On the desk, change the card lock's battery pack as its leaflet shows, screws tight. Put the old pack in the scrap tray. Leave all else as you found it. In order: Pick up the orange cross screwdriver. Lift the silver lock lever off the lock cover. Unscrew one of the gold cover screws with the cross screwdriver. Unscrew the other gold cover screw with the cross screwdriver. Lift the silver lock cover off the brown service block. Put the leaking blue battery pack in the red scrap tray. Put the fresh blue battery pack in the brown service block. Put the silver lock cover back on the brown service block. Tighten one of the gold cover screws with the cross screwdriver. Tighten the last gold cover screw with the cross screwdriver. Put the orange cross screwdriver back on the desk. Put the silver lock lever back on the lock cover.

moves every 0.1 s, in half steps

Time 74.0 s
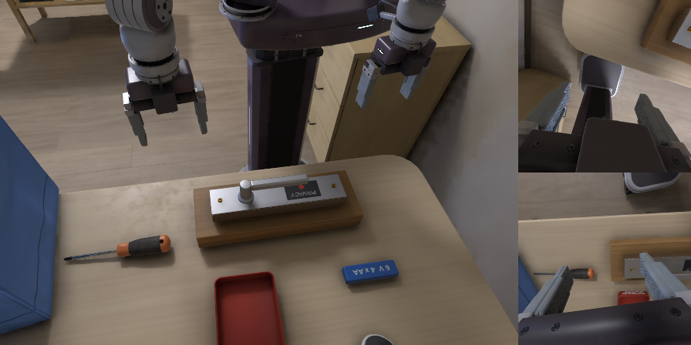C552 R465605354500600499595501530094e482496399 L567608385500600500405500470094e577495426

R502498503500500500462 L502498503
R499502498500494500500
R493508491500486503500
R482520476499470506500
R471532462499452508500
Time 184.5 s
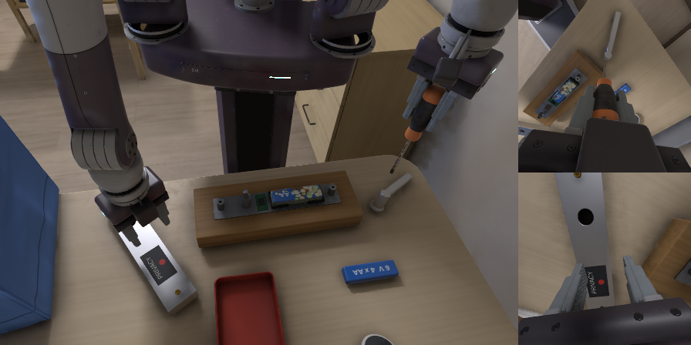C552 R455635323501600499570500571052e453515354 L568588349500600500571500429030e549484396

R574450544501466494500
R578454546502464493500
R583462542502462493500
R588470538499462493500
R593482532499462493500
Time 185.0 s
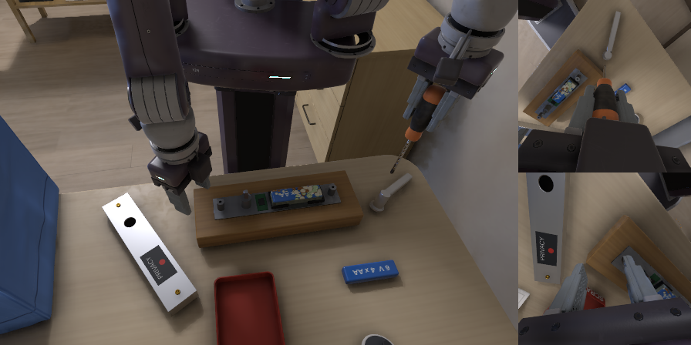C552 R476624334505600500543498590052e464505365 L568588349500600500571500429030e549484396

R598492528499462493500
R601498526498462491500
R602500524498462491500
R600502524498462491500
R600500524498464491500
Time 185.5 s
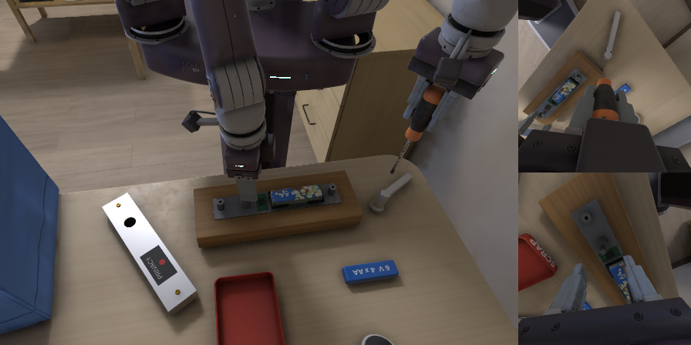C552 R503623340510599501509498600052e478506370 L568588349500600500571500429030e549484396

R594500523497466492500
R584500521497468492500
R563500517499476493500
R543500513499484496500
R523500507500492497500
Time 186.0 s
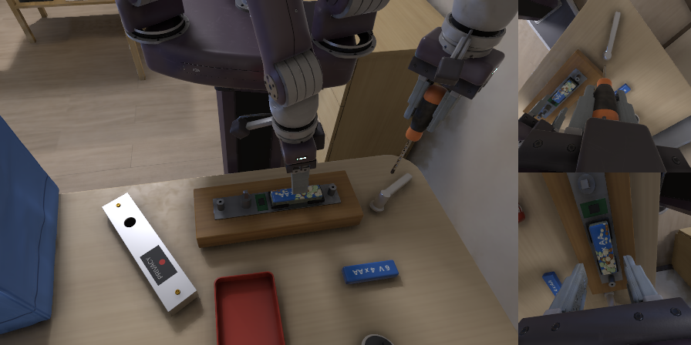C552 R523623345514599502485500599052e488510373 L568588349500600500571500429030e549484396

R507498502500496497500
hold
hold
R498506501
R496516501
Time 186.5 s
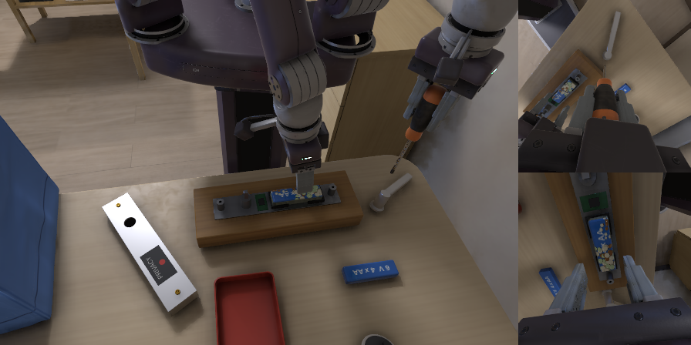C552 R524624345515599503483500599052e488510373 L568588349500600500571500429030e549484396

R494530502
R494538499
R497542500
R498542501
R500538503
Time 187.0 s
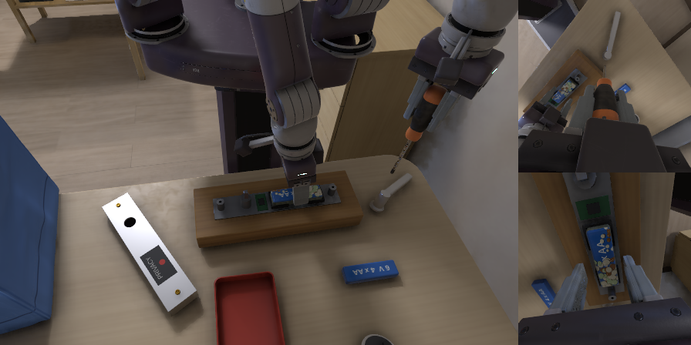C552 R523634345515599503483500599052e491518369 L568588349500600500571500429030e549484396

R501532502
R501522502
R500512503
R500504503
hold
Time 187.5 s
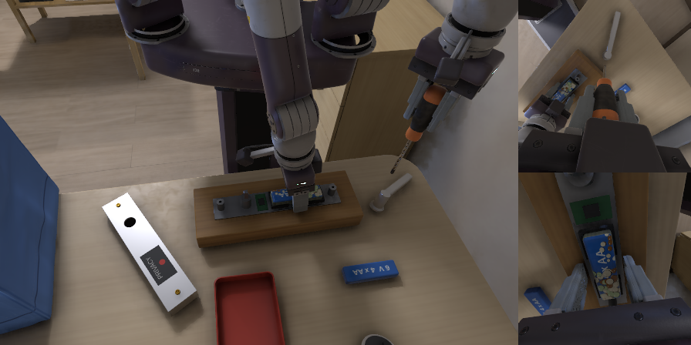C552 R524640345515599503483500599052e493522368 L568588349500600500571500429030e549484396

R498498501
R498498501500500500460
R498498501500500500460
R498498501500500500460
R498498501499500498490
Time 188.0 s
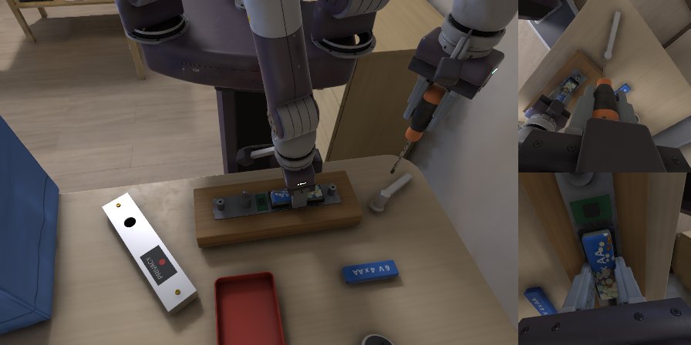C552 R524640345515599503483500599030e493522368 L568588349500600500571500429030e549484396

R498498501499500498490
R498500501500500500490
hold
hold
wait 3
R497494502
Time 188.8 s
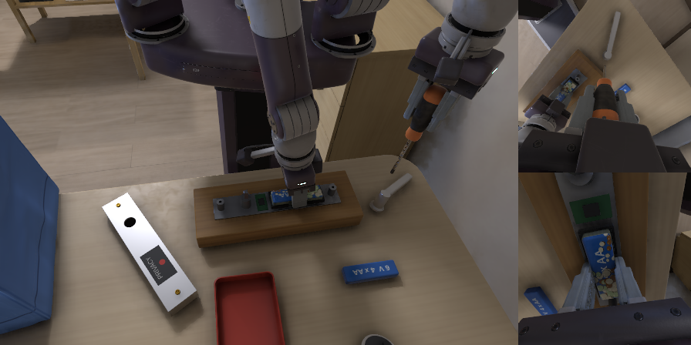C552 R524640345515599503483500599030e493522368 L568588349500600500571500429030e549484396

R497488502
R498474501
R497460500
R496444498500502500500
R495436491500508500500
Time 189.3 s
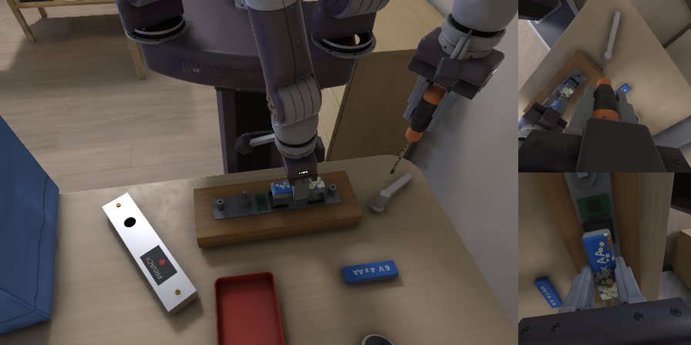C552 R524630344515599502484500599030e491516370 L568588349500600500571500429030e549484396

R490442470500518503500
R484458449501530504500
R476480427500542503500
R467500409500552503500
R462512403500558503500
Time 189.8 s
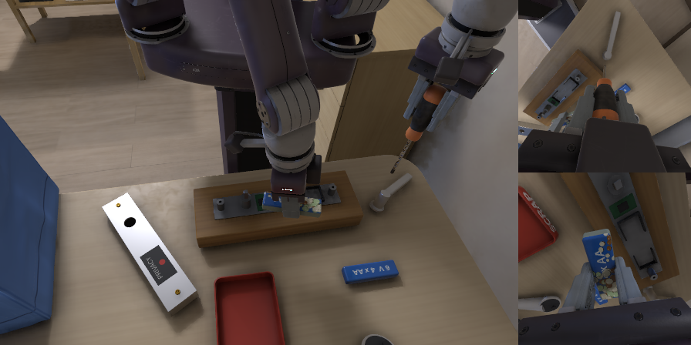C552 R518624326513599498520499598030e485513366 L568588349500600500571500429030e549484396

R462520403498558501500
R461524404496560501500
R459526408496560501500
R458528406497560500500
R459530408497558500500
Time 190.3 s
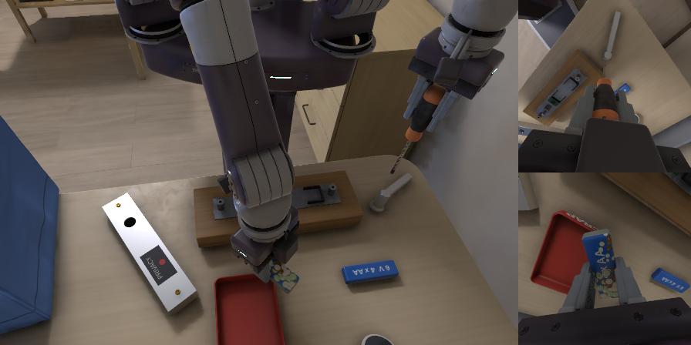C552 R507631300509599492569499573030e481525352 L568588349500600500571500429030e549484396

R464526414494554499500
R467522425494548499500
R476516446496534498500
R484510467496522498500
R493504485497510500500
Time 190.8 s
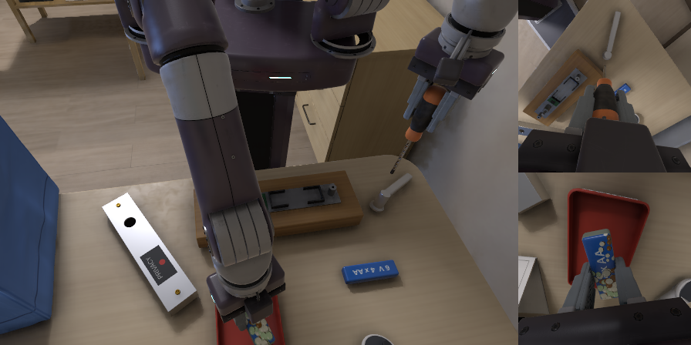C552 R501636285507599487588500547030e477537344 L568588349500600500571500429030e549484396

hold
hold
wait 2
R497504502
R495512504
R495526506
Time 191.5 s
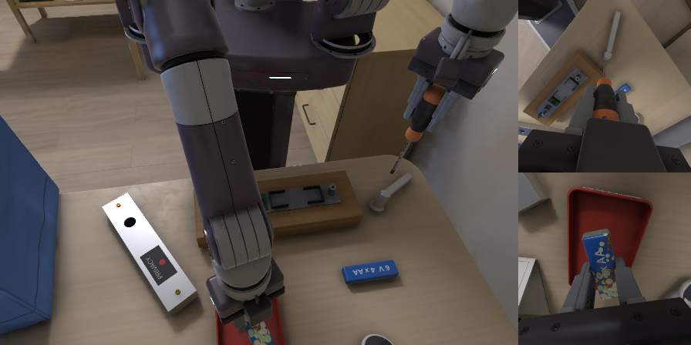C552 R501638284507599487589500546030e477538344 L568588349500600500571500429030e549484396

R495538506
R495544506
R495542506
R495536504
R497526502
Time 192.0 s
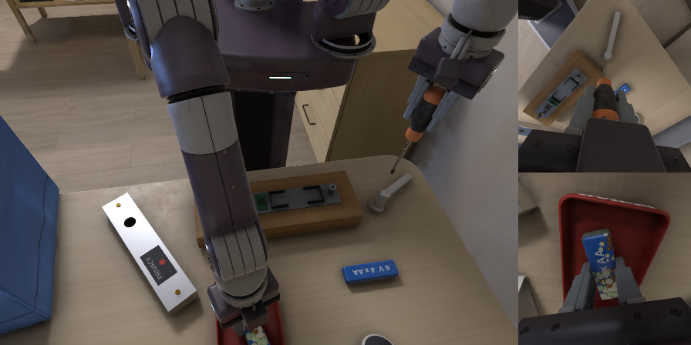C552 R500649285507599487589500546030e478546342 L568588349500600500571500429030e549484396

R498514501
R500508503
hold
hold
hold
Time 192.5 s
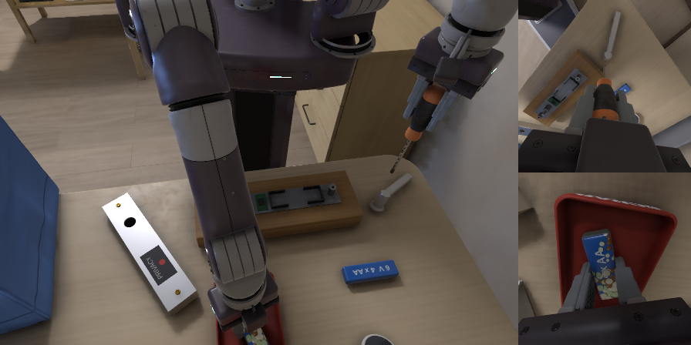C552 R500651285507599486589500546030e478548342 L568588349500600500571500429030e549484396

R498498501500500500500
hold
hold
hold
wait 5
R498498501500500500517
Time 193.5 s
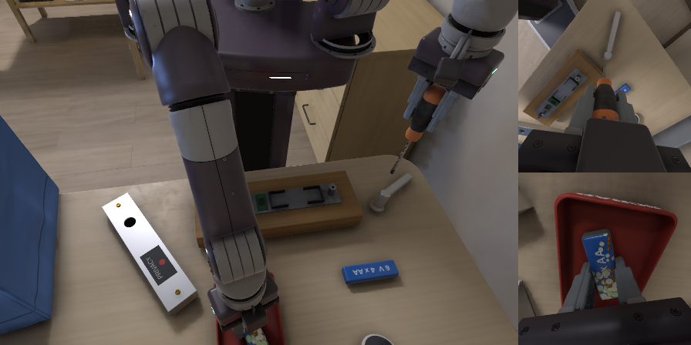C552 R500651285507599486589500546030e478548342 L568588349500600500571500429030e549484396

hold
hold
hold
R498494504
R498488507
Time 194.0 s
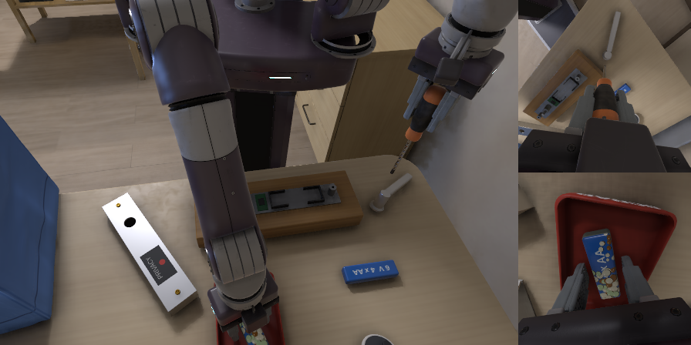C552 R500650285507599486589500546047e478547342 L568588349500600500571500429030e549484396

R496472508
R496450511
R507440515500492497505
R524446522499480496500
R550460529499464493500
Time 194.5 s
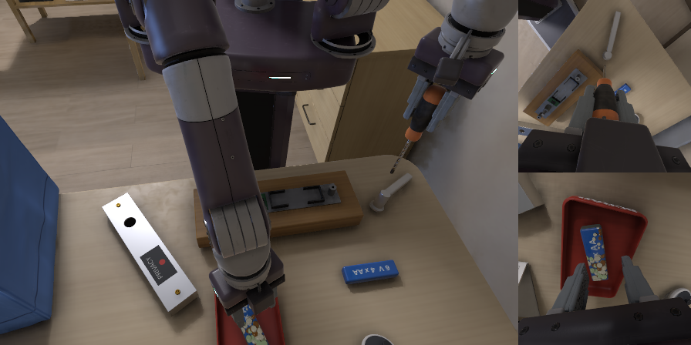C552 R503638289511598486583499555047e478536345 L568588349500600500571500429030e549484396

R578478536501446489500
R596494542499434486500
R604500546498430484500
R607502546495428481500
R607502546491428479500
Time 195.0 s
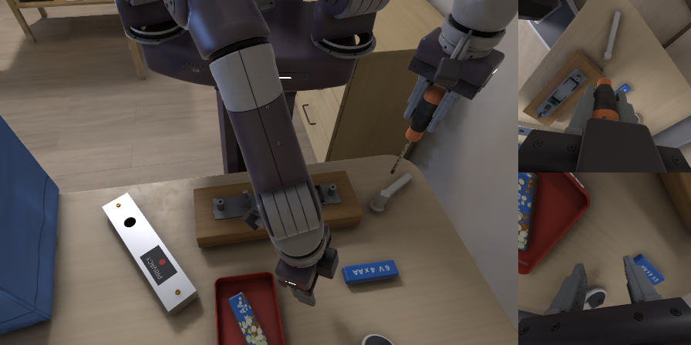C552 R530637300529596496536493593052e486537349 L568588349500600500571500429030e549484396

R604502546490430477500
R596500542490436477500
R577500534491450482500
R554500524492464486500
R529498515495480491500
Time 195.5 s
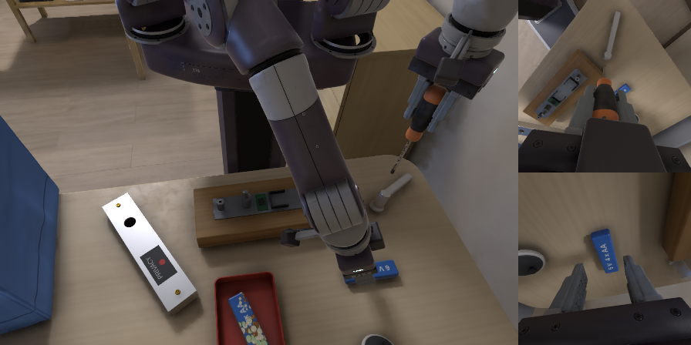C552 R551637308542591505489500599052e494545352 L568588349500600500571500429030e549484396

R510498510499492496500
R501498504
hold
hold
R501504502
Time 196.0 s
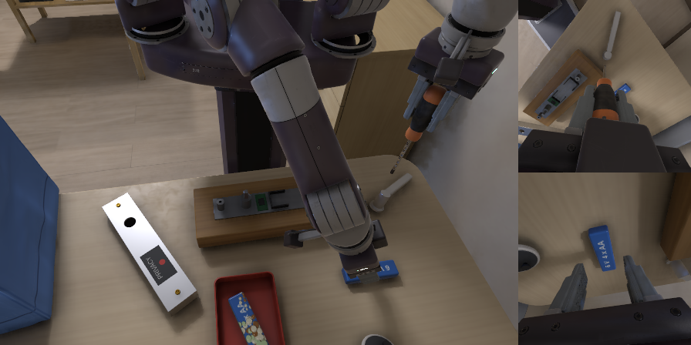C552 R552638308543590505487500599052e494545352 L568588349500600500571500429030e549484396

R505512504500498500500
R511522504
R515532503499496498500
R518536504
R518536504
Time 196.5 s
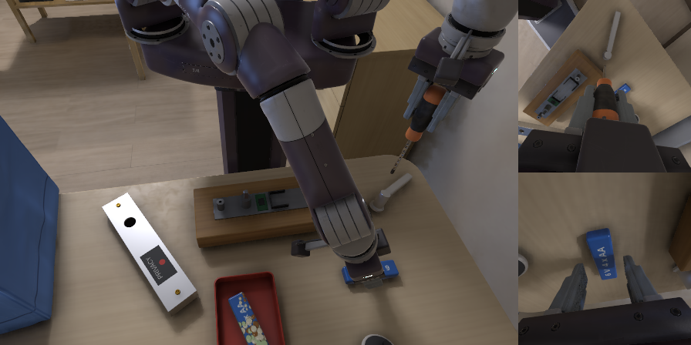C552 R556646309543590507485500599052e496554351 L568588349500600500571500429030e549484396

R516532505
R512526506
R508518504
R504510502
hold
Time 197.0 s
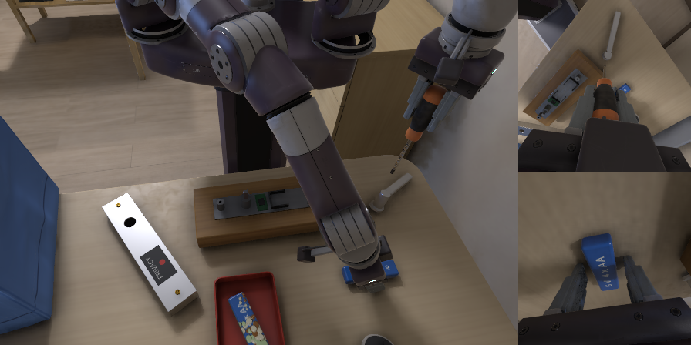C552 R559651309543590506485500599052e498562352 L568588349500600500571500429030e549484396

hold
R498498501500500500460
R498498501500500500460
R500500503500500500463
hold
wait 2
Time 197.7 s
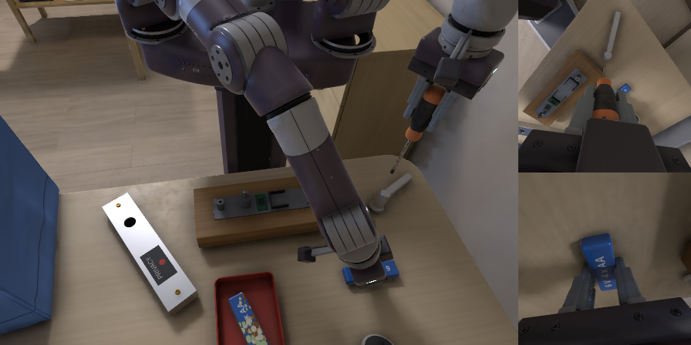C552 R559651309543590506485500599030e498562352 L568588349500600500571500429030e549484396

R497492502
R494482502
R487464500
R477448500
R468434507
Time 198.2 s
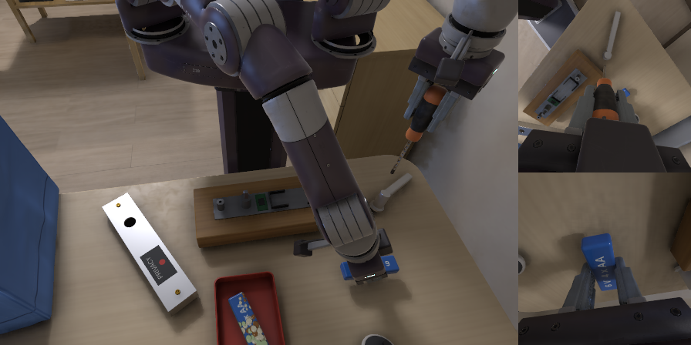C552 R556643309543590506485501599030e497554352 L568588349500600500571500429030e549484396

R458430520
R453430541
R453434560503498500500
R451440574
R448446580501496502500
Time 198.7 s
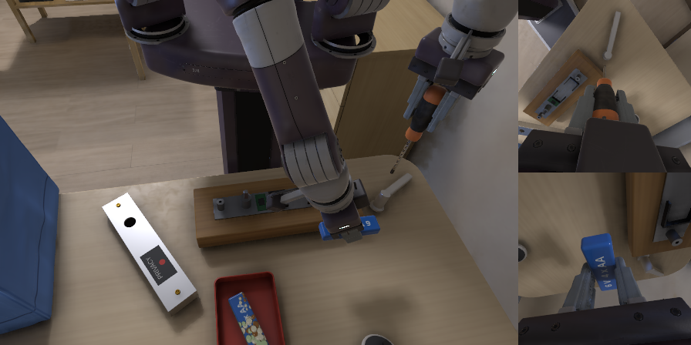C552 R544627323544590506485501599030e490529358 L568588349500600500571500429030e549484396

R443456583
R436468580
R431486574
R435502566
R446518552
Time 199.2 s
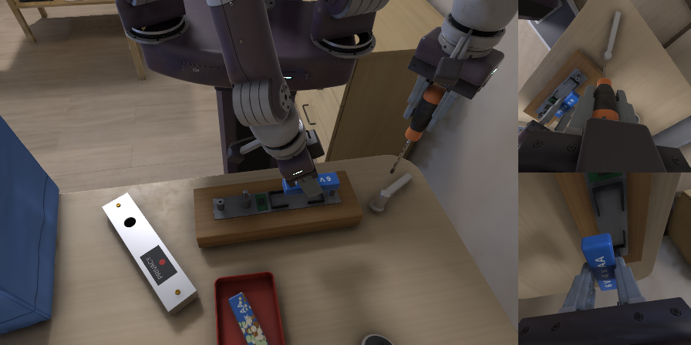C552 R527623341543590506484501599030e480515370 L568588349500600500571500429030e549484396

R463532537
R480542520
R492544506500498500500
R498534501
R498522501
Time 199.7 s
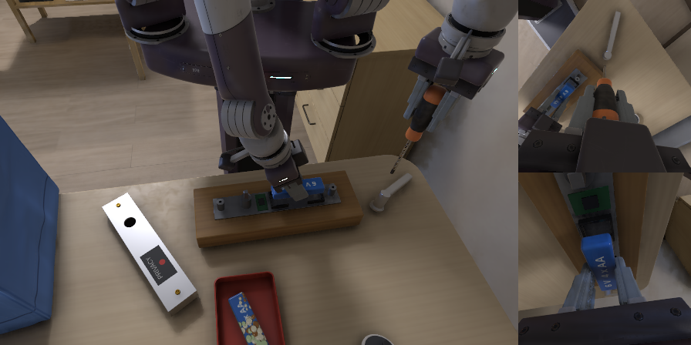C552 R524633345543590508483500598030e480521369 L568588349500600500571500429030e549484396

hold
R497500502
hold
hold
hold
R498502501
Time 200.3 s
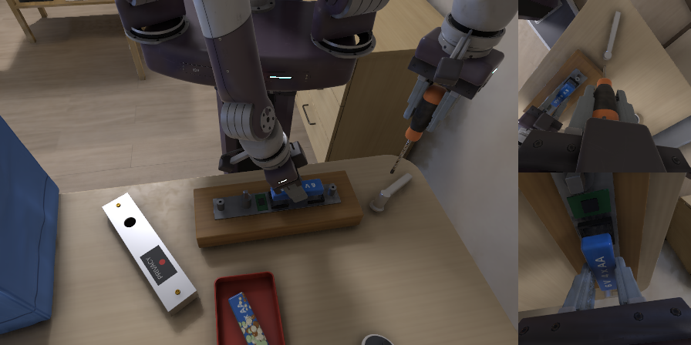C552 R524634345543590508483500599030e480522369 L568588349500600500571500429030e549484396

R500506500
R501508502500502500500
R500508503
R498508501
R498506501
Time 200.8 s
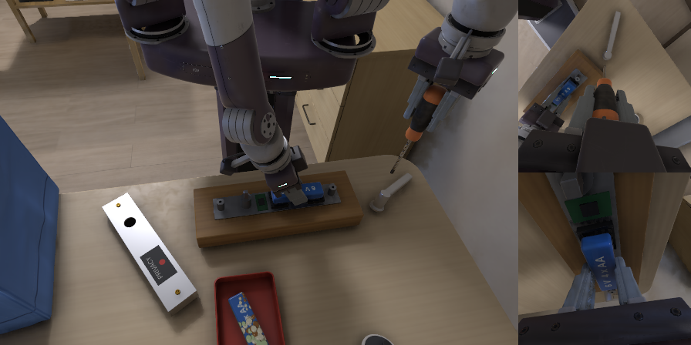C552 R524637345543590507484500599030e481524369 L568588349500600500571500429030e549484396

R498506501
R498506501
R498498501
hold
R498498501
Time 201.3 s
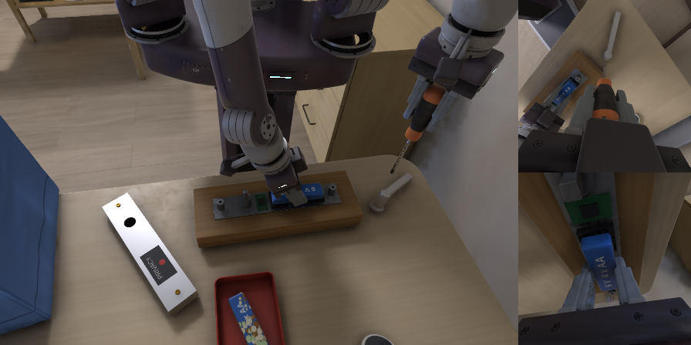C552 R524637345543590507484500599030e481525368 L568588349500600500571500429030e549484396

hold
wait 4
R500498503
hold
R500500503
hold
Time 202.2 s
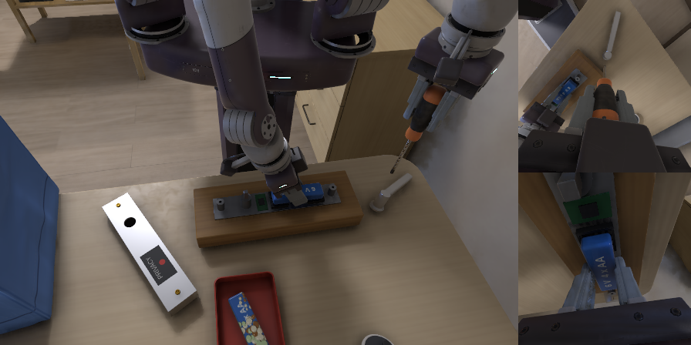C552 R524638345543590507484500599030e481525369 L568588349500600500571500429030e549484396

R501502502
R501504502
R500504503
R500504503
R498506501
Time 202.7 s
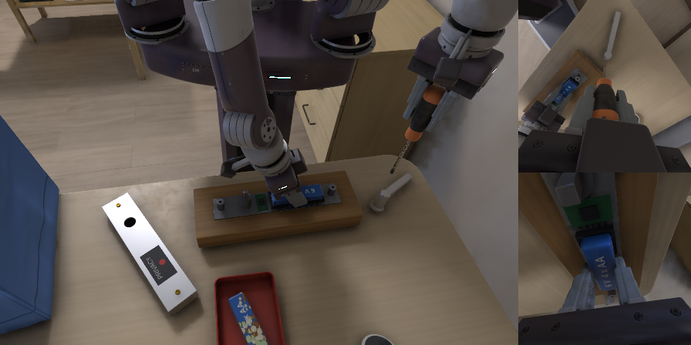C552 R524639345543590507483500599030e481526368 L568588349500600500571500429030e549484396

R498506501
R500506503
R500504503
R498498501
hold
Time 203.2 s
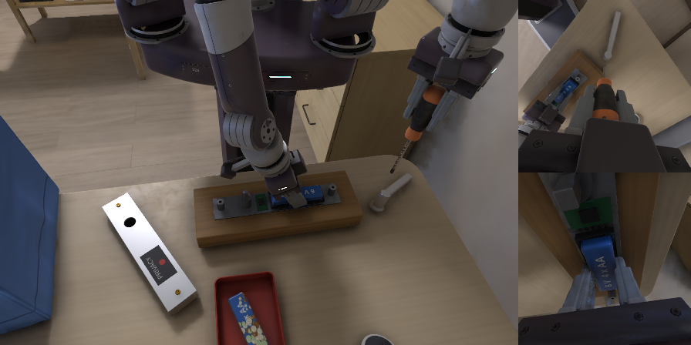C552 R524640345543590507484500599030e481527368 L568588349500600500571500429030e549484396

hold
hold
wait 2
R498498501499500498517
hold
hold
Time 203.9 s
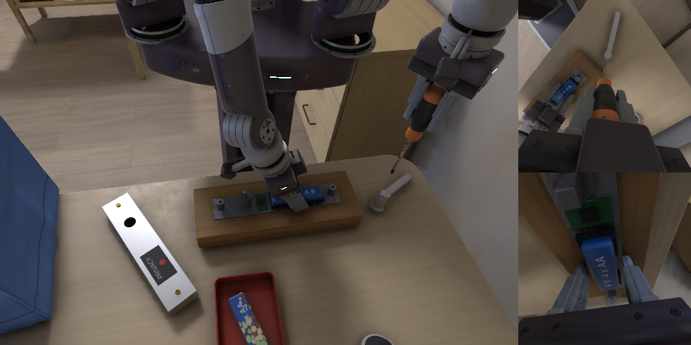C552 R525639345543590507483501599047e481527368 L568588349500600500571500429030e549484396

R500500503
hold
R496492501
R491484502
R483468501
R475454497501500502535
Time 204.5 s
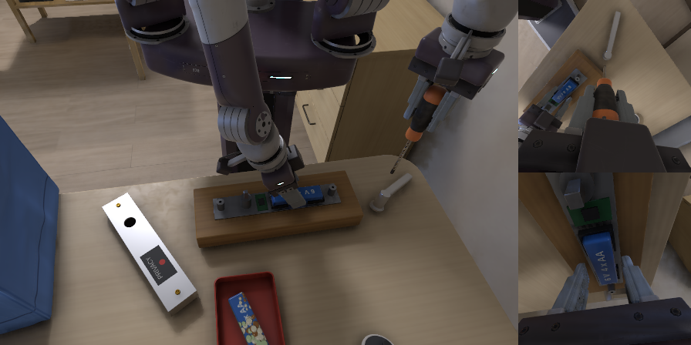C552 R522635344543590507484501599047e479524369 L568588349500600500571500429030e549484396

R461448492502506503500
R446452489505512506500
R428462482507520512500
R413476476509530515500
R402486472510536520500
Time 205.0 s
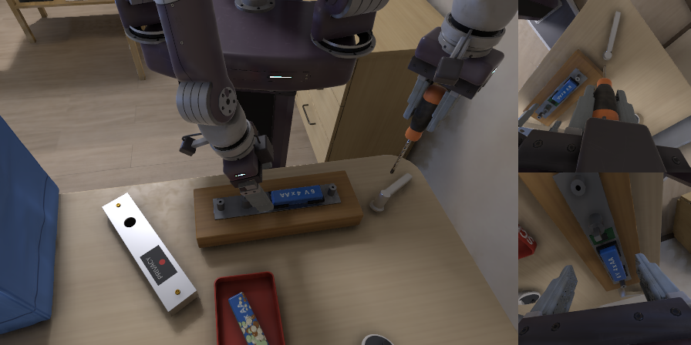C552 R504625339536593505503494600082e470512370 L568588349500600500571500429030e549484396

R395492470512540521500
R395500470510542523500
R394508471507542522500
R394514471504542522500
R394518474504544522500
